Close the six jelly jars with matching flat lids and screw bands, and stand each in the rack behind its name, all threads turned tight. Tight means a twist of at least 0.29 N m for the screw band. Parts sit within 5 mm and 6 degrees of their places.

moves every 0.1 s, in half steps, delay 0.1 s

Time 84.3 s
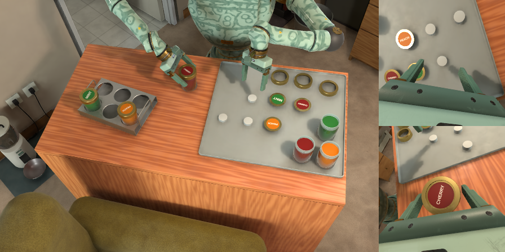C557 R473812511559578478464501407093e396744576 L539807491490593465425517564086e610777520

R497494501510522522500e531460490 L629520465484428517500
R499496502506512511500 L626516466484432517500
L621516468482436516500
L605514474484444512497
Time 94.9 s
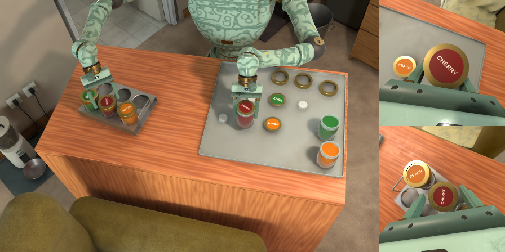C557 R392800474522587455411500455083e398752569 L523808458492582443401500514068e593783514

R556446542493462495503 L404496599500536500500
R578486561492448494500 L402494599499534502500
R594522574491438491505 L401494600501534503500
R599538577486440483500 L404496599502534501500
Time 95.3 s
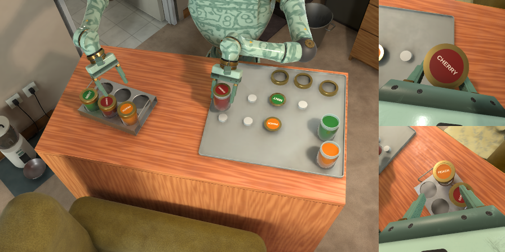C557 R406793484538584460428500430083e394747577 L502808479478582447408500539068e585784513

R603538578484446473507 L406496598500534500500
R603534578479456462500e465554550 L410500594499532502500
R606532577476462450500e468564552 L416504590499530502500
R600528575478472442500e474570548 L428512578500526500500
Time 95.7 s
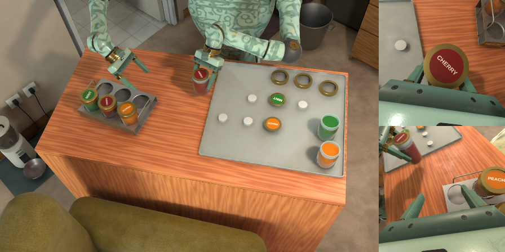C557 R428801500568567469459500409090e386756589 L482809500466582454420500560068e571784513

R592524569478480440503e482568540 L442520562500522500500
R577518558480486445500 L462528542499514502500
R557512545485492454500 L482530521499506502500
R539508530491496465500 L497522507
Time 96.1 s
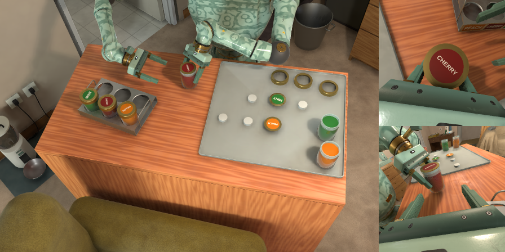C557 R446806514592529473472499404093e382770597 L471815511460582459429501571068e560788515

R525506522495496476500 L501512503
R514502513497498488500 L502506501
L502504501500500500518
R501500503
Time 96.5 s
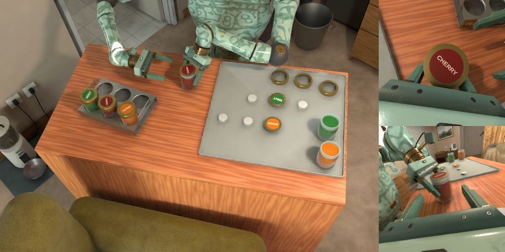C557 R451807517595514474473500404093e382776599 L471818511460582459429500571070e560791516

hold
L500500500
hold
hold
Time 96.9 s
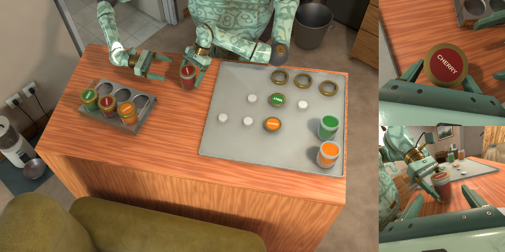C557 R451807518595514474473500404093e382776599 L471818511460582459430500571086e560791516

hold
L502478501
L502456501
L499432502e492460492
L502414501502498501500
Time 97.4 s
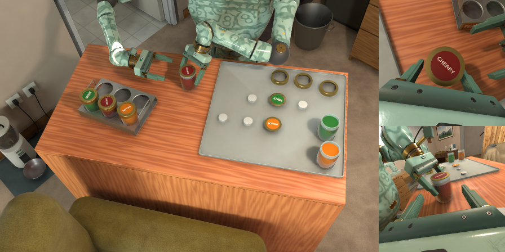C557 R451807518595514474473500404093e382776599 L471814511459582459430500571086e560787515

L520410500511480505500
L541422501521458512500
L562458503531434518500
L577496504540416522500
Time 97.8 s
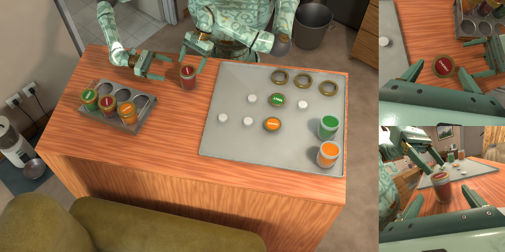C557 R450807518595514474473500404093e382776599 L475796512462583460420492559086e561773513

R502500501 L587514501542406523500
R504500500 L587520501540404522503
R514504498 L588522504538402523500
R524508495 L585522505536402522500
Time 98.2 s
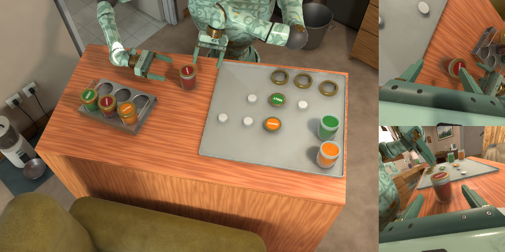C557 R451807517595514474473500404093e382776599 L493797512473589463406467491089e575763512

R529510493 L588522504535400520500
R532510492 L588522504533400519500e568476515
R529510493 L587522506529400517500e569482517
R527510494 L585524505528398517500
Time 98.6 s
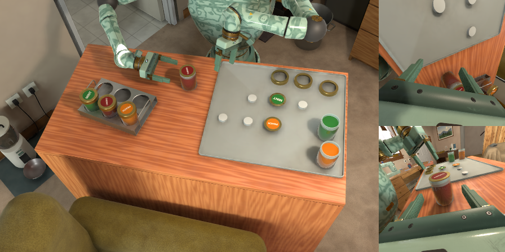C557 R457809516595514474473500404093e383777596 L511801513482593469446464424089e591757514

R516506498 L585522505527398514500
R504502500 L585522505525396513500
L585520505523396512500
L585520505521398512500
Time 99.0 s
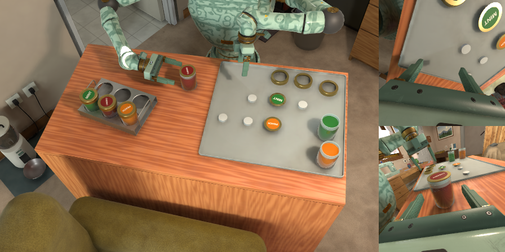C557 R460811515595514474473500404093e384778594 L529806514491597477521480404089e606753520

L585520505520398509500
L583520506519398506503
L583518504517396505500
L581516505516398503500
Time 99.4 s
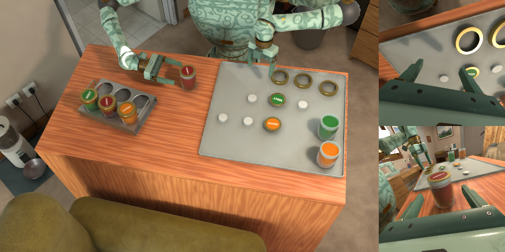C557 R460811515595514474473500404093e384778594 L548811515497599488584496446090e621752528

L572516506514410502500
L561514505511424500500
L545510502508444497500
L528504501505464498500
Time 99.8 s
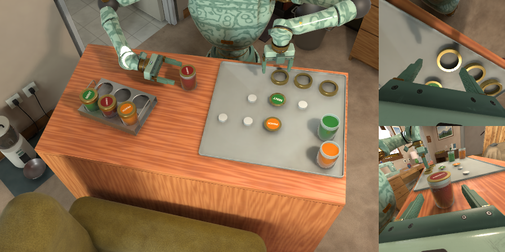C557 R460811515595514474473500404093e384778594 L563814516499600498599502511092e632754538

L513502501503482499500
hold
hold
hold
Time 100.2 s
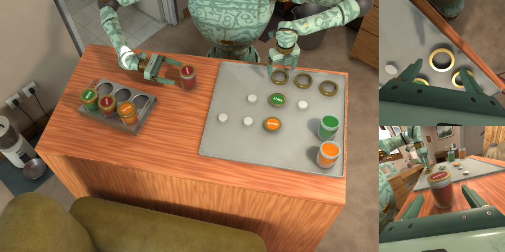C557 R460811515595514474473500404093e384778594 L567815516500600500596500528092e634754540

L499508502
R502498501500498500500 L499520502
L499532502
L499536502
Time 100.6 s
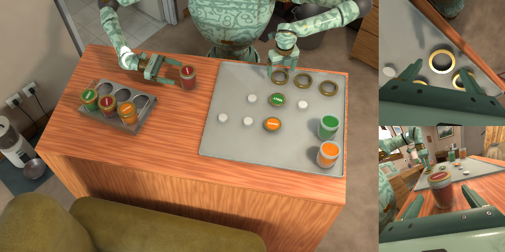C557 R460811515596514474474500403093e384778593 L567818516500600500596500528092e634755539

L498532504
L499524502
L500514500
L500506500500500500472
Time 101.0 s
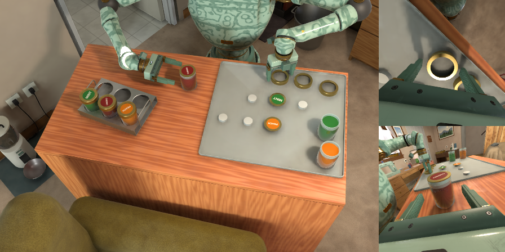C557 R460811515596514474474500403093e384778593 L566825516500600500596500528092e634758538

hold
hold
hold
R502500501 L499496502
R514508498 L497482501
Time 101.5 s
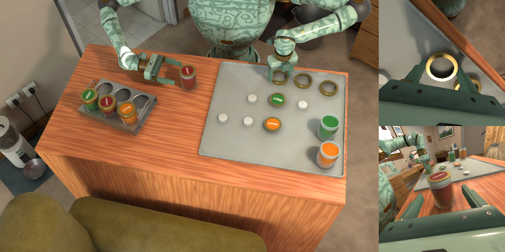C557 R460811515596514474474500403093e384778593 L566825516500600500596500528074e633759538

R531516494500500500497 L491466500
R544520489 L463454499500494500500
R550520487500500500496e515510467 L433450499500486500500
R542516488e513508471 L409454499500482500500
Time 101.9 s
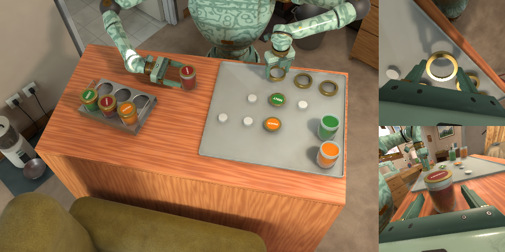C557 R468814513596514475474500403086e385781590 L561818516500600500595500531074e631755536

R529510493e509508480 L394460501499480502500
R517504497e504506491 L385464502499480502500
R507500499500502500470e502500496 L379468501501478503500
L377470500501476503500
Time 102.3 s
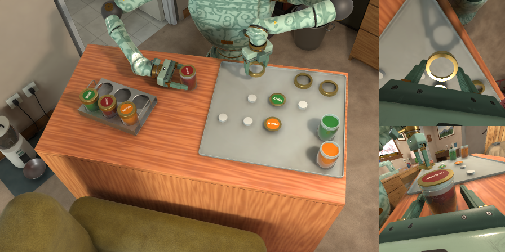C557 R474817511596514474474500403072e387782585 L538809516501600500589499545074e610743525

L376472500499476502500
L378472499499478502500
L380472499499478502500
L378472499499476502500
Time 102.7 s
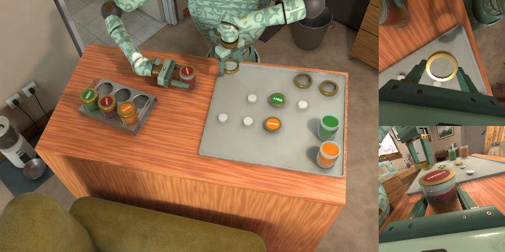C557 R474817511596514474474500404066e387782585 L512803515501600500580499560074e584735521

L380474499499476502500
L383476498498478504500
L390478497498480504500
L402484498499480502500
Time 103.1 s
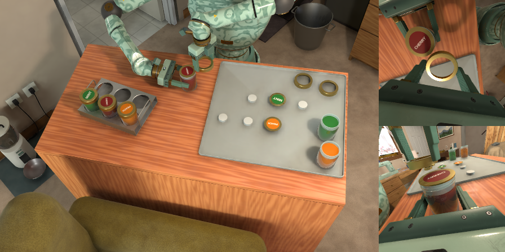C557 R474817511596514474474500404066e387782584 L486797515501600500568499573074e558732524

L419492499499484502500
L444502499499488502500
L466508498
L486506498499498502500
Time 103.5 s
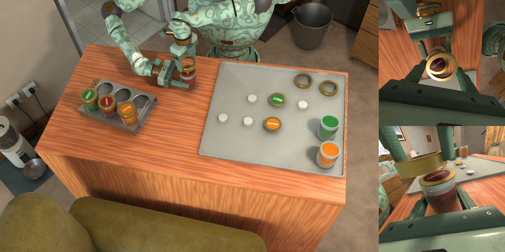C557 R474817511596514474474500404066e387782584 L470796515501600500560500580074e540735530

hold
hold
L509506489
L513514480
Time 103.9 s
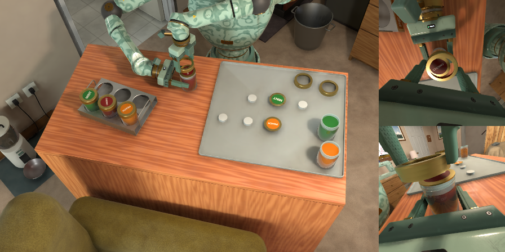C557 R474817511596514474474500404066e387782585 L469797514500600500559500580074e539736530

L512520483
L506522492500498500500
L503522499
L502520501500504500500
